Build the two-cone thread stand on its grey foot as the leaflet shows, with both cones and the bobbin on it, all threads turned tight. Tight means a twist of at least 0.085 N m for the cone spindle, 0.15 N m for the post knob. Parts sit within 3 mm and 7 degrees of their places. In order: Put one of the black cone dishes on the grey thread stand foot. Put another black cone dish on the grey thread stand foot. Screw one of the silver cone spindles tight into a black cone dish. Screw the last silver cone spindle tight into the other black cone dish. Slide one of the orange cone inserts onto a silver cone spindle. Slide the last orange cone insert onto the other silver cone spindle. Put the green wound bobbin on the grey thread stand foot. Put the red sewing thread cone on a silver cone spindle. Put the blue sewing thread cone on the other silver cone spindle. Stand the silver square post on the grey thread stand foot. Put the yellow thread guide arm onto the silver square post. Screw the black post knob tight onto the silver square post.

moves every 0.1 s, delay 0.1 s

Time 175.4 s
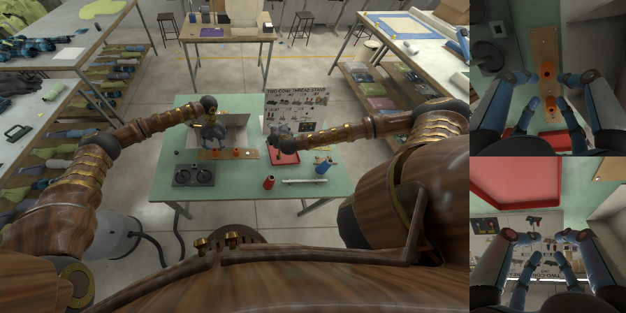C559 R564683405504562579431445547044t500468679i532500679m500532679r468500679e643579329 L474687387500600499436501577058t500539679i538500679m500461679r462500679e391607323 E489558

L497506498t500496500i496500500m500504500r504500500
L495513498t500495498i494500498m500505498r504500498
L493522498t500497500i497500500m500502500r502500500
L492527498501500500500t500497499i497500499m500503499r503500499
L494526499t500495498i493500497m500507498r507500498
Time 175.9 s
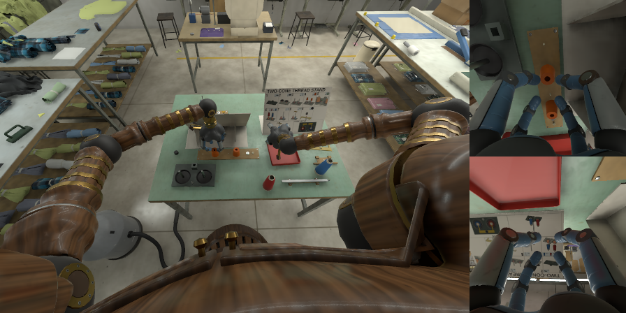C559 R564682405504562579431445547044t500468679i532500679m500532679r468500679e643578329 L472693387500600499436501577051t500535678i534500678m500465678r465500678e391610322 E489558

L497522499t500499500i499500500m500501500r500500501
L499518498t500502501i502500501m500499501r499500501e505505499
L500514498t500501502i502500502m500499502r498500502
L500509499t500494501i494500501m500506501r506500501
L499506499t500488500i489500500m500511500r511500500
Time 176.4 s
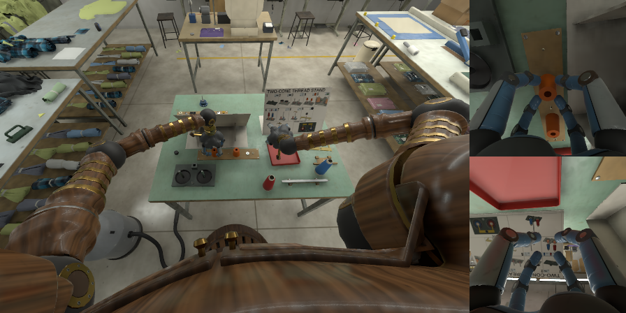C559 R564683405504562579431445547044t500468679i532500679m500532679r468500679e643579329 L471706387500600500436500577048t500534679i533500679m500466679r466500679e393615320 E489558

Lt500487500i488500500m500513500r512500500
Lt500498498i497500498m500503498r503500498
Lt500495496i492500495m500509495r507500495
Lt500491493i487500491m500514491r513500491
Li486499492m500515492r514500492
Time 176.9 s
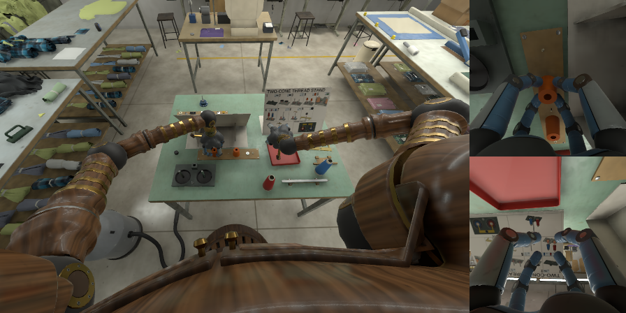C559 R564683405504562579431445547044t500468679i532500679m500532679r468500679e643579329 L471707387500600500436500577035t500527679i527501679m500472679r472500679e393615320 E489558

Li487499493m500514493r513500494
hold
L499494498
L499489498
L495481495500502500500
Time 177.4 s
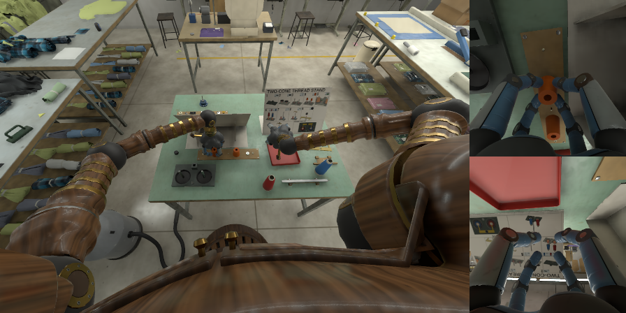C559 R564683405504562579431445547044t500468679i532500679m500532679r468500679e643579329 L471705386500600500436500577034t500527678i527500678m500473678r473500678e393615319 E489558

L490476490500503500500
L481474482500505499500
L473475474500507500500
L468477469500509500500e464487481
L466479467499510500500e463486479
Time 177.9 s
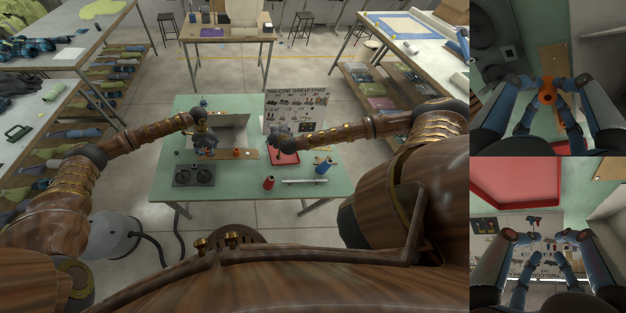C559 R564683405504562579431445547044t500468679i532500679m500532679r468500679e643579329 L459691376500600501446499584034t500527678i527500678m500473678r473500678e376609312 E489558

L464480467499509500500e464487475
L464482466498509500500
L464483465498510500500
L465486466499510500500
L466489469499509500500
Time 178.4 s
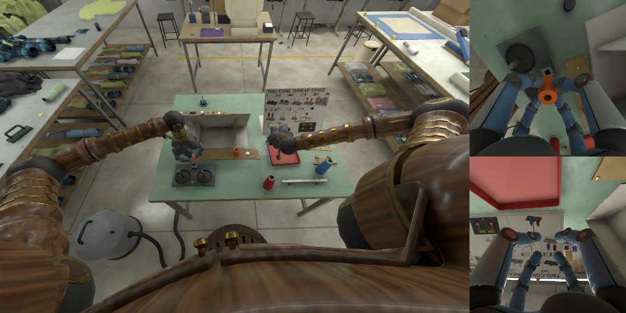C559 R564683405504562579431445547044t500468679i532500679m500532679r468500679e644579329 L440682357501600501462499593034t500527678i527500678m500473678r473500678e356602294 E489558

L470492471499508500500
L475495476499507501500
L481499481499505501500
L488503488499503500500
L493504493499502500500
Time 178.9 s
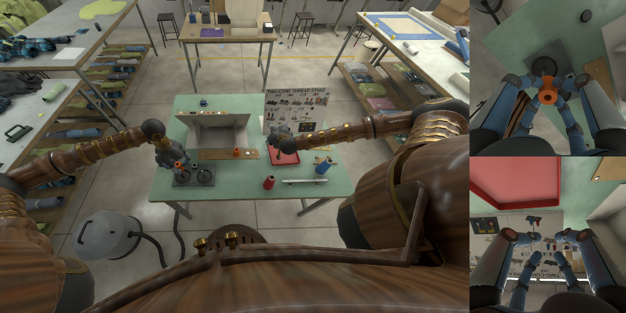C558 R564683406504562579431445547044t500468679i532500679m500532679r468500679e644579329 L428680346500600501472499596034t500527678i527500678m500473678r473500678e347599282 E489558

L497504496
L499503498
hold
L500500499
hold
hold
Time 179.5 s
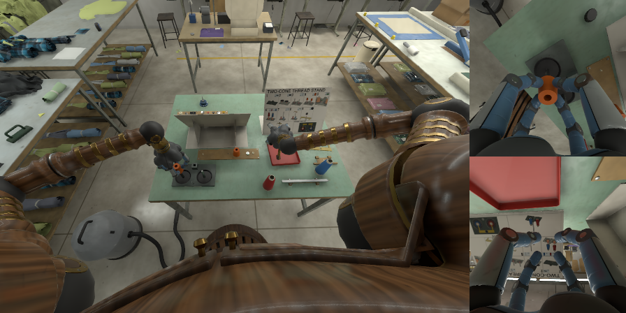C559 R564683406504562579431445547044t500468679i532500679m500532679r468500679e644579329 L427682345500600500474500596034t500527678i527500678m500473678r473500678e346599280 E489558

hold
L499503500
L499507500
L499510500
L499514500
L500521499i488500494m501515492
L500528499
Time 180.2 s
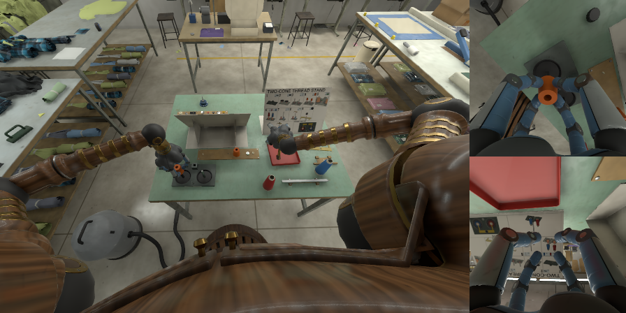C559 R564683406504562579431445547044t500468679i532500679m500532679r468500679e644579329 L427688346500600500474500596034t500527678i527500678m500473678r473500678e347603280 E489558

L500530499
L500529499
L499522499
L500514499
L500507499
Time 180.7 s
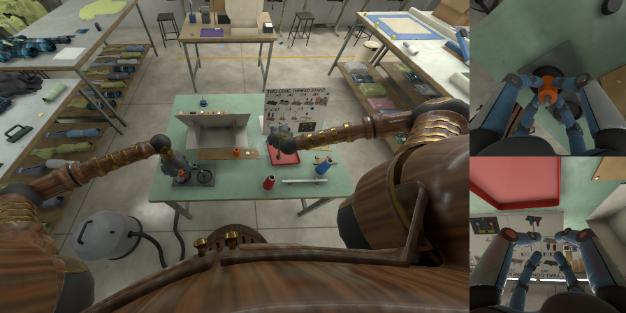C559 R564683406504562579431445547044t500468679i532500679m500532679r468500679e644579329 L427703346500600500474500596034t500527678i527501678m500473678r473500678e350609279 E489558

L500504499
hold
L499500499i487498494m499514493r512501495
hold
hold
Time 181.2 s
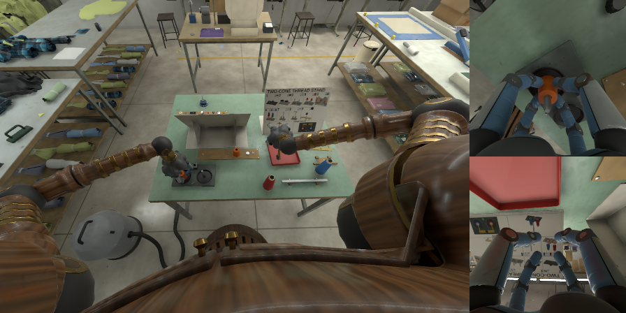C559 R564683406504562579431445547044t500468679i532500679m500532679r468500679e644579329 L427704346500600500474500596034t500527678i527501678m500473678r473500678e350610279 E489558

R494499493498501502500t500497500i503500500m500503500r497500500 L500500499500501500500t500493497i491499496m500511495r509501496
R487499486495503504500t500493500i506500500m500506500r493500500 Lt500498499i497500499m500504499r503500499
R477498479491507507500i506500500m500506500 Lt500501500i501500500m500499500r499500500
R467498473487510510500e488508512 L500499499t500501500i501500500m500499500r499500500
R461499471484512512500e482510516 L500494499t500502500i502500500m500498500r498500500
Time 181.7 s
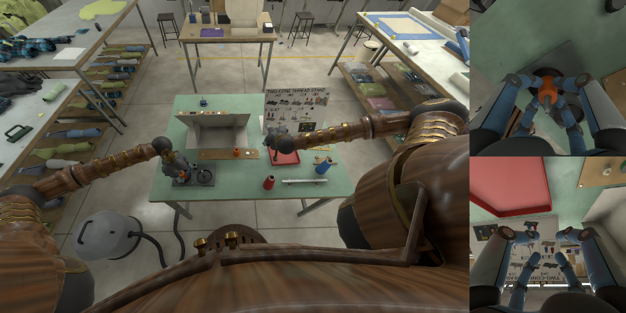C558 R556683398504570571440444558056t500462679i537500679m500538679r462500679e641581331 L427704346500600500474500597037t500528679i528501678m500471679r471500679e350610279 E489558

R458499474483514512500e480514517 L499486499t500502500i502500500m500498500r498500500
R457498478482516511500e476518519 L499475499500499501500t500506500i506500500m500494500r494500500
R456499482481517511500e472521520 L498467499501499501500t500502500i502500500m500498500r498500500
R456500488481518510500e470522520 L494464502504498502500t500501500
R457499494481518509500e465520521 L486464505508496503500
